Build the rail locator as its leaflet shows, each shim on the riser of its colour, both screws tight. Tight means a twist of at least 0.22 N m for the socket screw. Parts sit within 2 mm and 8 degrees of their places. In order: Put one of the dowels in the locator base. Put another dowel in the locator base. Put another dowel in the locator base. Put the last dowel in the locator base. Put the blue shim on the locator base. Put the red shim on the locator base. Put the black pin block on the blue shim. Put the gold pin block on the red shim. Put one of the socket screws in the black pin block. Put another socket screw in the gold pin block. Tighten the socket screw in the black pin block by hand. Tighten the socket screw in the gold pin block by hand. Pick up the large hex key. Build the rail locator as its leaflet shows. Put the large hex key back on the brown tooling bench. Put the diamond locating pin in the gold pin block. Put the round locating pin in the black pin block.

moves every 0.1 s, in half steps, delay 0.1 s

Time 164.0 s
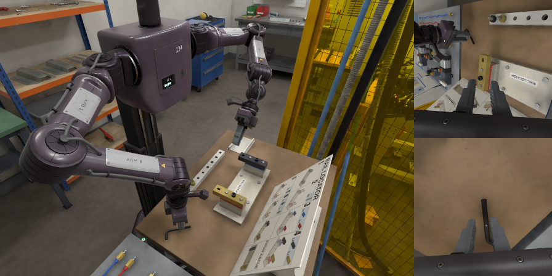C537 R476684367500600500518500402022e427569334 L528637422462570440538571560022e556565536

R497522493
R497526495
R496526499e504520503
R498516502
hold
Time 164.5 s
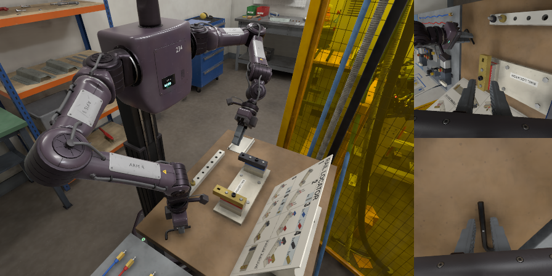C537 R476690366500600500519500402022e428572335 L528637422462570440538571560022e556565536

hold
hold
R498498502500500500478
hold
hold
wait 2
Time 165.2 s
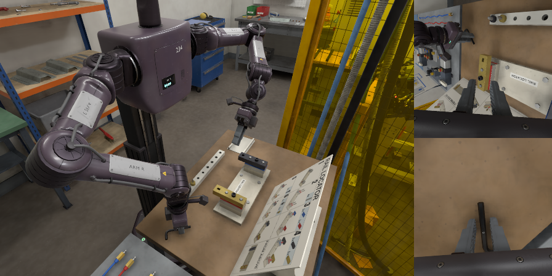C537 R476691366500600500519500402014e428573335 L528637422462570440538571560022e556565536

hold
R500490502
R501470504500504498500
R513452515507520497500
R536448536518550493500
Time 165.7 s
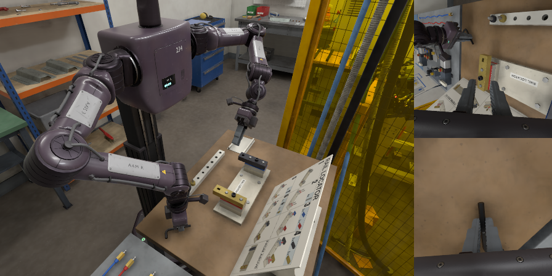C537 R476688366500600500518500402008e426572334 L528637422462570440538571560022e556565536

R549450551524574493500
R556452556527582495500
R558452558533582498500e506496499
R558452558535580501500
R558452557536580505500
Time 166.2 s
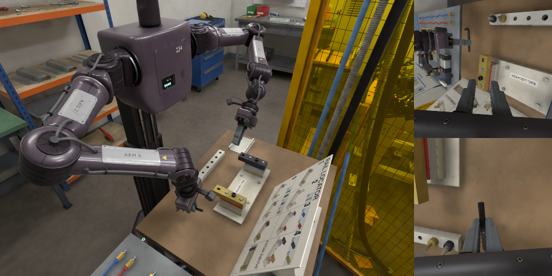C537 R490674379512598519455522414008e424570334 L528637422462570440538571560022e556565536

R556452558539580510500
R556454556542578513500
R556458556544576515500
R556460556545574519500
R556462556548572524500e522514502
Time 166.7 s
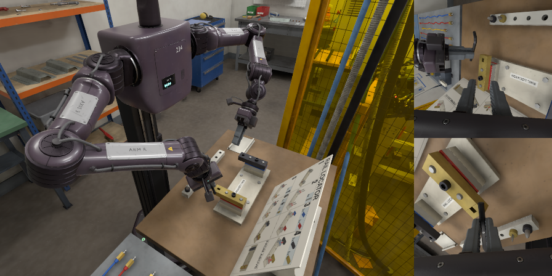C537 R508661396527587542407535488008e427574335 L528637422462570440538571560022e556565536

R553464553548566524500
R549466549546558526500
R539472540540548522500
R527478530529534516500
R517486518516520509500
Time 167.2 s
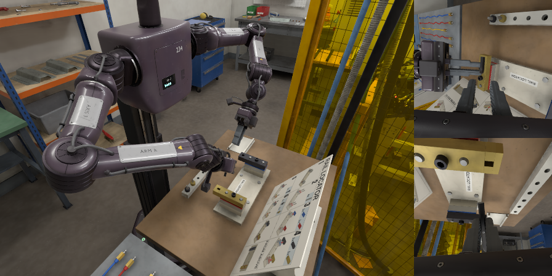C537 R521652408537573558413506549008e431579336 L528637422462570440538571560022e556565536

R505494507507508504500
hold
hold
hold
L491510492500500498500
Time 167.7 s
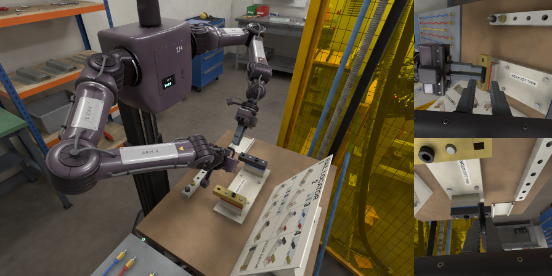C537 R523651410538571560416500554008e432580336 L528637422462570440538571560022e556565536

L487520483
L484524478
L484526478500498498500
L484524480
L487518485500500500500
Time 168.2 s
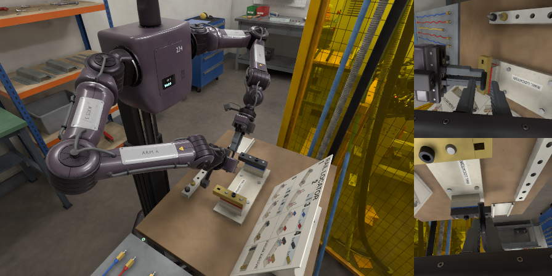C537 R523651410538571560416500554008e432580336 L525643418463571440538570560022e559568530

L491510494
L496502499
hold
hold
L500498502500500500478
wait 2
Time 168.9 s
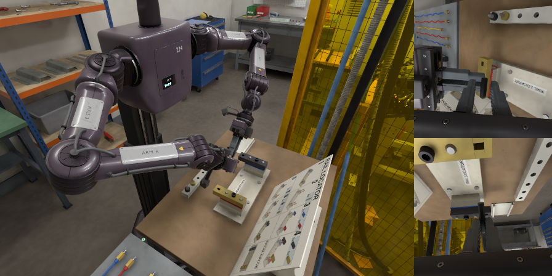C537 R523651410538571560416500554008e432580336 L524645415463571440538570560022e559570527

hold
hold
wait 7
R500498502500500500517
hold
hold
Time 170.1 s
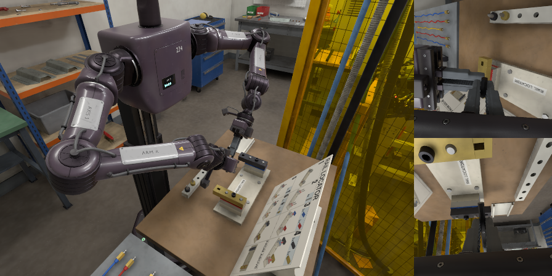C537 R523651410538571560416500554008e432580336 L524645416463571440538570560008e559570527

hold
hold
hold
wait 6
R493492495
R485478483
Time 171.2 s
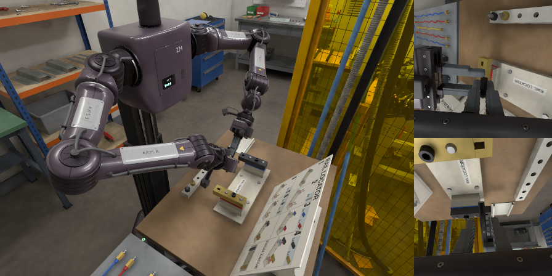C537 R523651410538571560416500554025e431580336 L524645416463571440538570560008e559570527

R476468469 L505498505505500495500
R464464456 L520500514515500489500
R449472447 L538500524528500483500
R435484440 L556498534542500476500
R429494435e454486503 L569496540549500469500e518442428
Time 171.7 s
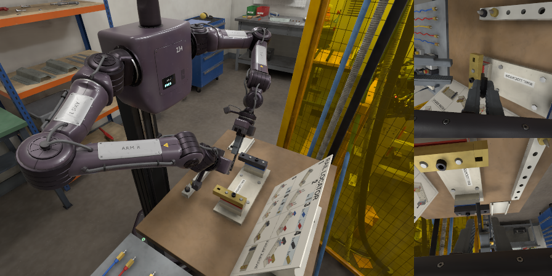C537 R513644399538571559416500554025e414572336 L530645419470583452544556570008e562564522

R428498432e424468513 L575494544553500468500
R426496434 L573494543551500469500
R427494436 L565492542546502473500
R430496441 L548498534535502478500e498458430
R437498447 L526512522519500487500e495468452
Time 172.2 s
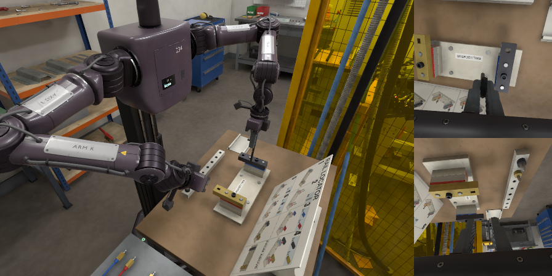C537 R493643380539570560416500554025e393564342 L549644430495600494554508584008e563550502

R451498458 L510516510507500493500
R467498471 L503508505
R481498484 L501502504
hold
R498498502
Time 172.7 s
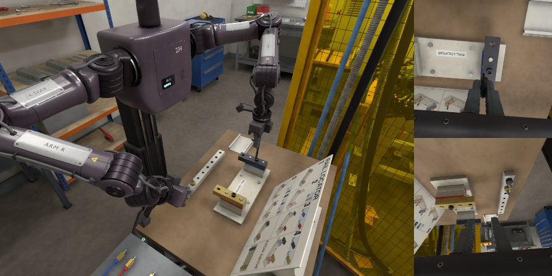C537 R483642371538570560416500554025e387562345 L552647431500600500554500584008e563549499

hold
hold
L500502508500476500500
L505506513500452500500
L507506516500446500500
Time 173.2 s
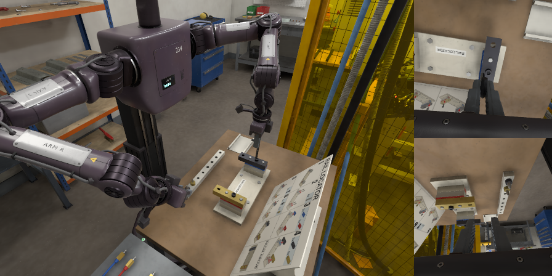C537 R483642370538570560416500554025e387562345 L552647432500600500543500590008e563550499

L507506514500452500500
L504506509500472500500
L499506504
L498506502
L498506502500500500500
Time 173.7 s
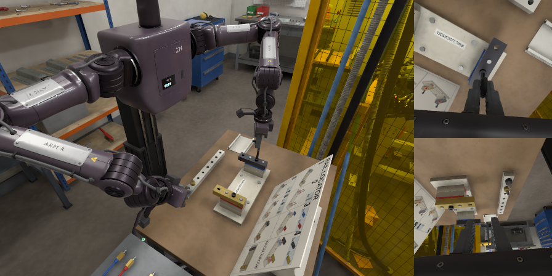C537 R483642370538571560416500554025e387562345 L553649434500600500516500599008e564553502

L499506504
L499506504
hold
hold
hold
L501500506
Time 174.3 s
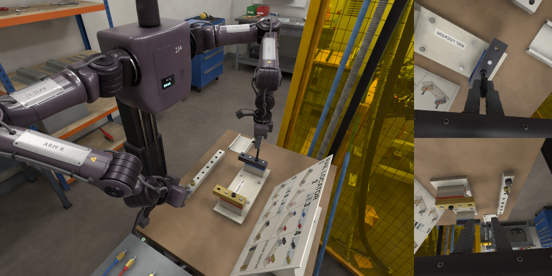C537 R483642370538571560416500554025e388562345 L553650434500600500516500599008e564553502

L501494506
R499498504 L501492506
hold
L497500504
L498504502
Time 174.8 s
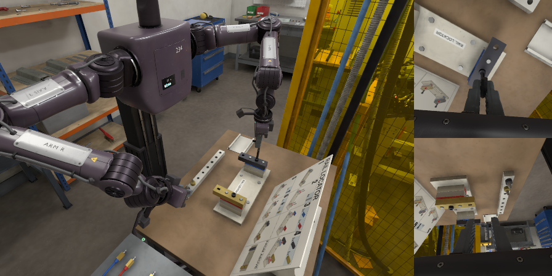C537 R483642371538571560416500554025e387562345 L553649434500600500516500599008e564553502

L500508502
L500508502
L499504504
hold
hold
hold
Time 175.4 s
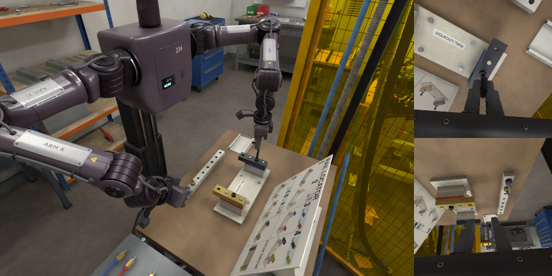C537 R483642370538570560416500554025e387562345 L553651434500600500516500599008e564554502

hold
L501498504
hold
hold
L501498506502508498500
L501500506502516498500e500490492
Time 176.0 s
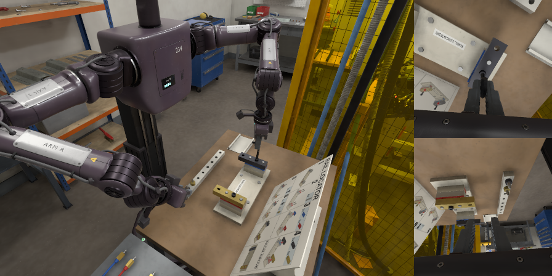C537 R483642370538570560416500554025e387562345 L553651434499600500519500598008e564554502

L501500506500522498500
L501500506500524498500
L501500506500526500500
L501500506500526500500
L501500504500522500500
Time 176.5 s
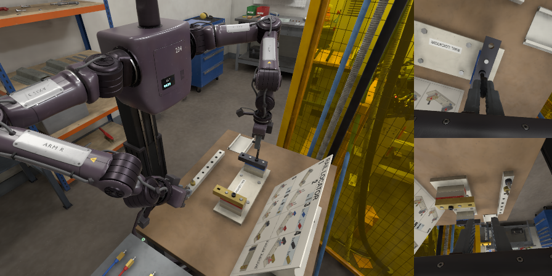C537 R483642370538570560416500554025e387562345 L553651435500600500538500593008e564552502

L501498504500518500500
L501498504500512500500
hold
hold
L501498504498512500500
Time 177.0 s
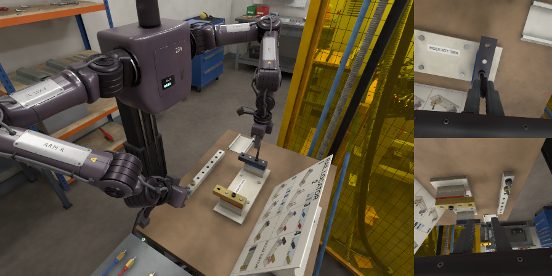C537 R483642370538570560416500554025e387562345 L553651435500600501544499590008e564552501

L501498504498520500500
L501498504500524500500
L501498504500522500500
L502498502498516500500
hold
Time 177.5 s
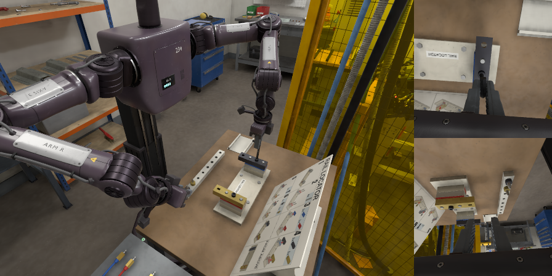C537 R483642370538570560416500554025e387562345 L554651435500600501555499584009e563551501

hold
L500498502498494500500
L500498502498482500500
L500498502498480500500
L500498502500482500500
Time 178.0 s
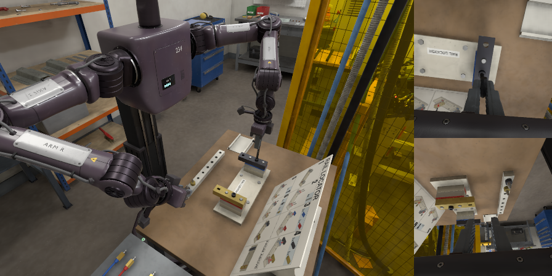C537 R483642370538570560416500554025e387562345 L554651435499600500546500589008e564552502

L499490504
L499480504
L496468499e497480493
L490464490e496476487
L475474464500502500500
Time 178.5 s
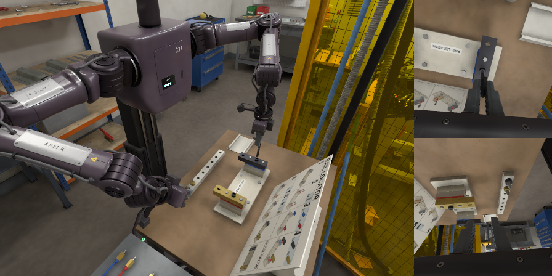C537 R483642371538571560416500554025e387562345 L553645434500600500543500590008e563548501

L458488436500506500500e491486423
L449496420500508500500e486480409
L449498418498506500500e479486410
L448498422498506500500
L448498424500508500500
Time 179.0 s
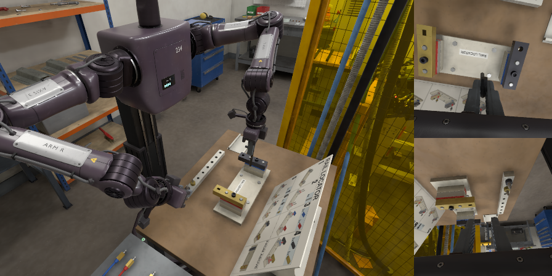C537 R483642370538570560416500554025e387562345 L541644415500600500547500588008e560545483

L448498424500508500500
L448498424498506500500
L453500429498506500500
L459500439498506500500
L475510464
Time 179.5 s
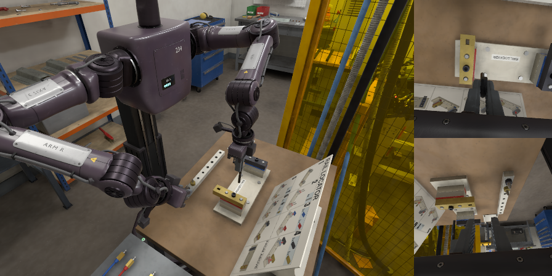C537 R483642370538571560416500554025e387562345 L527644392500600500553500584008e548548458

L488518487
L498512500
hold
hold
hold
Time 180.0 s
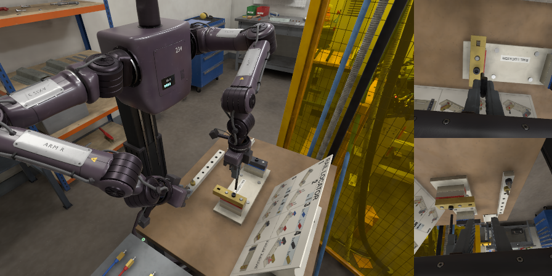C537 R483642371538571560416500554025e387562345 L525647390500600500554500584008e547550456

hold
hold
L498502500500482500500
L495504495500464500500
L492506490502458500500
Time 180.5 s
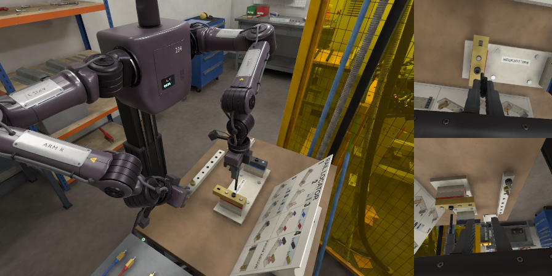C537 R483642370538571560416500554025e387562345 L525647389500600500545500589008e547550456

L494506491502458500500e484502480
L491504492500460500500e483492482
L493504495500464500500e487502485
L496504497500478500500
L500504502
